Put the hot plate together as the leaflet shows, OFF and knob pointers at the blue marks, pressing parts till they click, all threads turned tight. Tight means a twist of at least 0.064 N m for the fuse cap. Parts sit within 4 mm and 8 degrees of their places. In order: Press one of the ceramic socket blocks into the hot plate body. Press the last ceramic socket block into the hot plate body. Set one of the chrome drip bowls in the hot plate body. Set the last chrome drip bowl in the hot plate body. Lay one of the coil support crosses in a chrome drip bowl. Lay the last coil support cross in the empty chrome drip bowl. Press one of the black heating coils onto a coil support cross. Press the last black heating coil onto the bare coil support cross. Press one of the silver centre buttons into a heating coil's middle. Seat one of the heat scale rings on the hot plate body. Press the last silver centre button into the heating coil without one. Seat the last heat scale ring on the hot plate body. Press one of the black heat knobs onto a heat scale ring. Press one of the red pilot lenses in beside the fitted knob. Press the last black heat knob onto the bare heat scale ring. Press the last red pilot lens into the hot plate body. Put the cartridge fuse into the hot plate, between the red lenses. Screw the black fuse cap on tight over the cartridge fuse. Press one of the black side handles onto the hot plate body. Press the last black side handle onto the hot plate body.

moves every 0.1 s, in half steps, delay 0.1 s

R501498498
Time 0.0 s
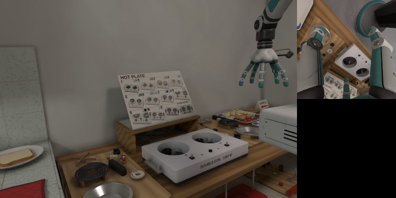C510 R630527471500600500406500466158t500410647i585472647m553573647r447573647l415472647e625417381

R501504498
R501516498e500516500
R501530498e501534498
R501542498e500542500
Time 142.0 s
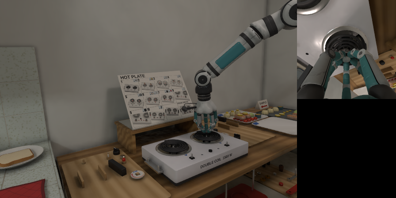C510 R569582480509599509578487562020t500483647i517495646m510515646r489515647l482494647e641461445

hold
hold
hold
Rt500504498m497495497l506502496
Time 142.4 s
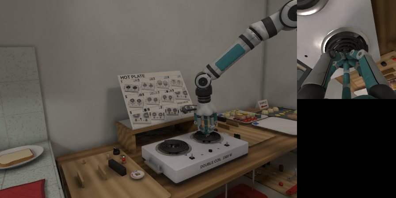C510 R569583480509599508578488561006t500489644i510497643m506509643r494508643l490496643e641461445

Rt500495503i506498504m504505504r497505504l495499503
Rt500499503i503499504m502502504r499502504l498500503
Rt500501502i501500503m501501503r500501503l500500503
Rt500504501i497501501m498497501r502497501l503501501
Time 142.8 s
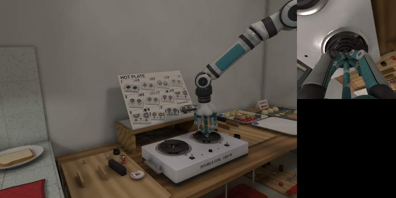C510 R569583480509599508578488561010t500488647i513496647m508511647r493511647l488496647e641461445

Rt500505500i495502500m497496500r503495500l505502500
Rt500506500i495502500m497496500r503495500l506502500
Rt500507499i494502499m496495499r505493501l507502501
Rt500499499i500500499m500500499r501498500l501500499
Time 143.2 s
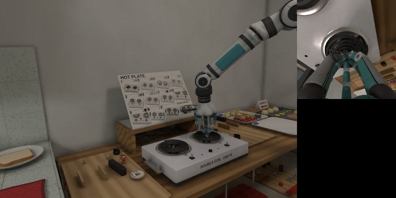C510 R569583480509599508578488561006t500490649i511497648m507510648r494509651l489497650e641461445

R503496499t500494498i503498498m502503498r497503497l496498497
Rt500491498i507497498m504506498r495507496l493497496
R503496499t500490499i509497499m506508499r493509497l490497498
R503496499t500489500i511497501m507509501r492510500l488497500
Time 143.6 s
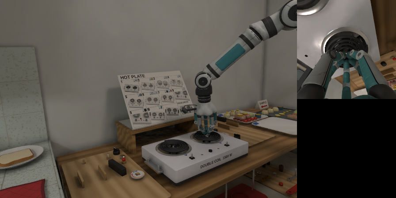C510 R569583480509599508578488561019t500482647i516495646m510514646r490514646l484495646e641461445

Rt500491500i509497501m506508501r494508500l490497501
hold
Ri503499500l497499500
hold
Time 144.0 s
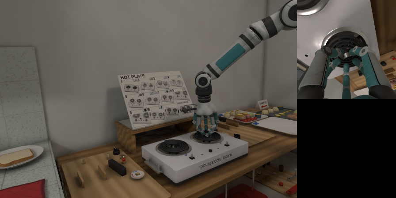C510 R569583480509599508578488561038t500473647i525492647m516522647r484521646l475492647e641461445

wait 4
R503490499493488508500t500498500i502499500m501502500r499502500l498499500
R503482499487472518500t500494500i506498500m503505500r497505500l494498500
R500482500485462526500t500491500i509497500m505507500r495508500l491497500
R493488496483456529500t500491500i509497500m505507500r494508500l491497500
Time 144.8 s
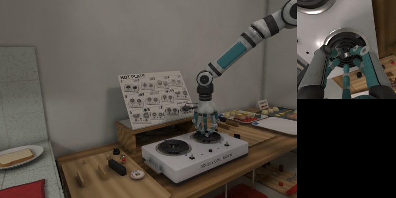C510 R569581480499600503569499572044t500469647i528491647m518524647r483524646l471491646e646457446

R491496495485460526500
R490500497490470522500
R492500498494480518500
R497500498497488512500
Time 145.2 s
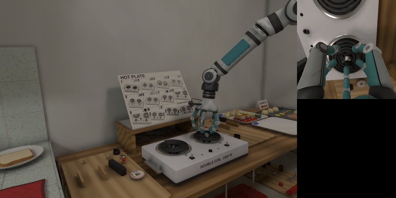C510 R566580479482598491546517587059t500462647i536488647m522530647r478531646l464488647e649456449

R499498497499494506500
hold
hold
hold
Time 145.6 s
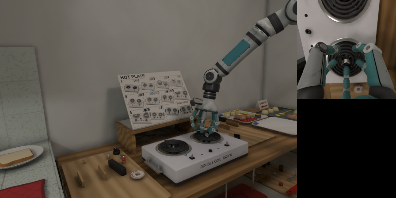C510 R565580478478597489542519589060t500462647i536488647m522530647r478531646l464488647e650456449

R503500499
R503504499
R503506499
R503506499
R501506498
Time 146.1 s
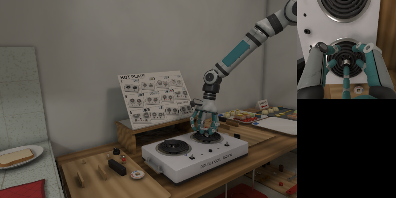C510 R565582478479597489542520589060t500462647i536488647m522530647r478531646l464488647e649456449

R498502496500498500500
R496498495
R496498495
R496500495
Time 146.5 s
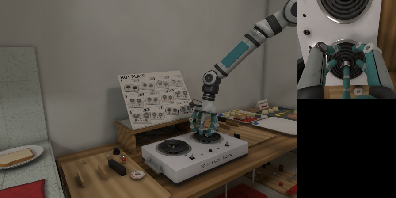C510 R564582478479597489541519589060t500462647i536488647m522530647r477531646l464488647e648457449

R494500494
R494498494
R494498494
R496498495
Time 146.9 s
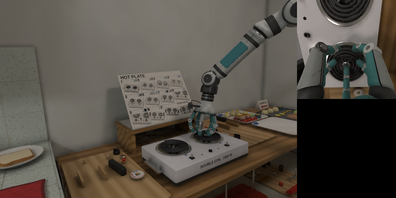C510 R562583477479597489541519589060t500462647i536488647m522530647r477531646l464488647e647458449

R497500498
R497500498
hold
hold
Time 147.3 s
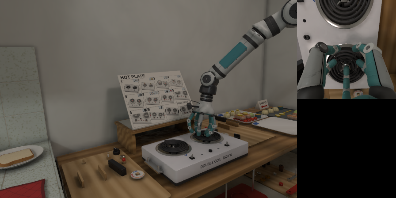C510 R561583476479597489541519589060t500462647i536488647m522530647r477531646l464488647e646458449

hold
R503490499
R503484499
R503484499
R503486499
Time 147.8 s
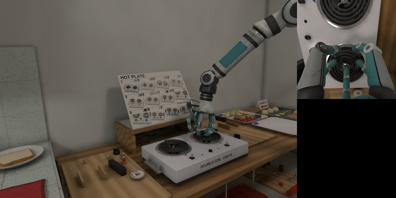C510 R561581476479597489541519589060t500462647i536488647m522530647r477531646l464488647e647457448

hold
hold
hold
hold
hold
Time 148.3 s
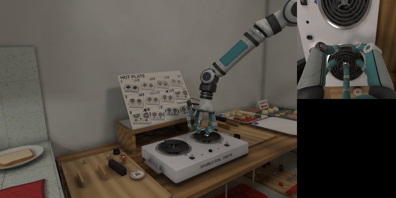C510 R561580476479597489541519589060t500462647i536488647m522530647r477531646l464488647e647457448

hold
R508496502502500497500
R515496506505500491500
R517496507506500490500
R518496506507500488500
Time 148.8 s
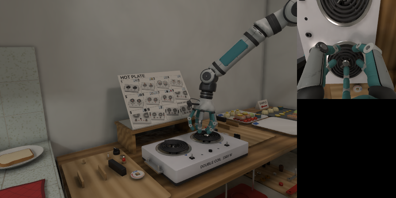C510 R563580478485599492542514590060t500462647i536488647m522530647r477531646l464488647e647457448

R518496506507500488500
R516496505506500490500
R517498507506500490500
R517498507504500489500t500502500i498501500m498498500r501499500l501501500
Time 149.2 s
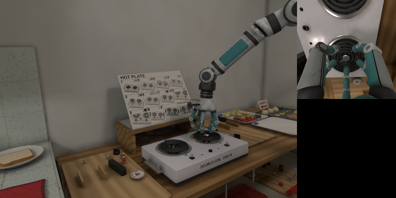C510 R566580479492600496543507590060t500462647i536488647m522530647r477531646l464488647e647457447

R517496507504500489500t500505500i495502500m496495500r503496500l505502500
R517496507506500490500t500509500i491503500m495492500r505494500l508503500
R510498503506500494500t500510500i489503500m494491500r506492500l510503500
Rt500511500i489504500m493490500r507491500l511503500
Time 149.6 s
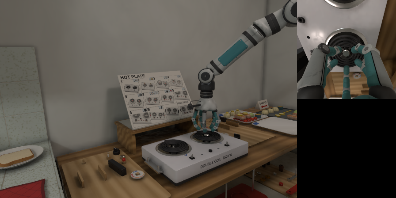C510 R569580481500600500543500590045t500470647i529491647m517524647r481526646l470491647e646458447

Rt500511500i489504499m493490499r507490500l511503500
R503498499t500511500i489504499m493490499r507490500l512504500
R503500499t500511500i488504500r507490500l512504500
Rt500506500i495501500m497496500l506502500
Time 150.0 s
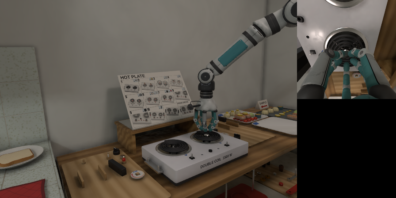C510 R569580481500600500543500590018t500484647i516495647m510513647r489515647l483495647e646458447

Rt500505500i495501500m497496500l506502500
Rt500503499i496501498m498497499r502497498l505502498
R503500499t500509495i487504493m493490493r507490493l513504492
R503504499t500502499i498501499m498498499r501498499l503501498
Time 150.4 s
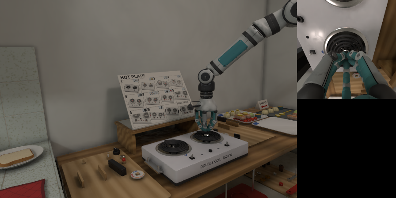C510 R569580481500600500543500590007t500489646i511496646m507509646r493510645l490497646e646458447

R504522498t500503499i496501498m498497498r502497499l504501498
R504540498t500502499
R503536499
R502518501t500500501i500500501m500500501r500500501l500500501
